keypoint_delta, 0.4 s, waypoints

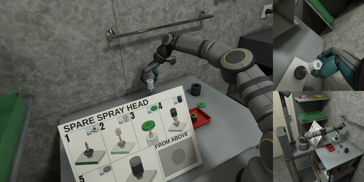R 26 412 691, 0 100 0, -100 0 -9, 27, tips 12 20 104, 18 58 105, 3 59 104. Base. Camera 575, -6 55 83, 99 10 0

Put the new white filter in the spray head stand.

R501528499488500497518501499t502521494i498486496m500493498 B500500500
